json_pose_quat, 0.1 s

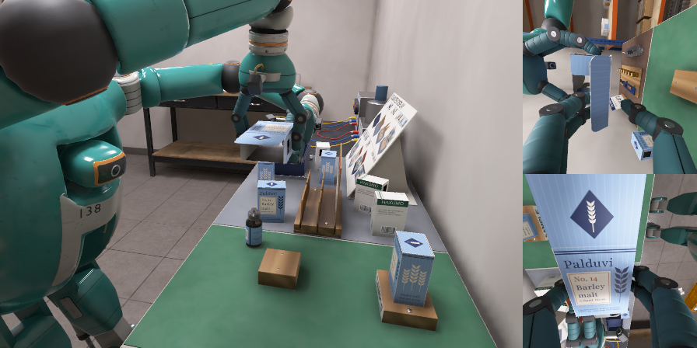R 486 7 264, -5 20 -98, -100 -1 5, 64, tips 0 -55 147, 12 26 150, -12 26 150. L 531 57 239, -3 -98 -19, 2 18 -98, 29, tips 0 24 145, 12 -22 146, -12 -23 147. Base. Camera 599 -563 411, -19 92 -35, 98 21 1
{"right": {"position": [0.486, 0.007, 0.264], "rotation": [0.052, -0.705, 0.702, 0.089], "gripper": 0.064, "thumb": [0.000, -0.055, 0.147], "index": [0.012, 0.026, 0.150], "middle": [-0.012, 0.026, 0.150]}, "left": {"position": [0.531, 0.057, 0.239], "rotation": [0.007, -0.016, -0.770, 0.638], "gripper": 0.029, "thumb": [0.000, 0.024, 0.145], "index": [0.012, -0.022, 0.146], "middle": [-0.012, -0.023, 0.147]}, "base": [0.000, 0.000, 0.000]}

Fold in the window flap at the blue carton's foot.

{"right": {"position": [0.485, 0.008, 0.264], "rotation": [0.052, -0.706, 0.701, 0.090], "gripper": 0.049, "thumb": [0.000, -0.047, 0.148], "index": [0.012, 0.021, 0.149], "middle": [-0.012, 0.019, 0.148]}, "left": {"position": [0.530, 0.063, 0.240], "rotation": [0.006, -0.016, -0.775, 0.632], "gripper": 0.030, "index": [0.012, -0.023, 0.147]}}
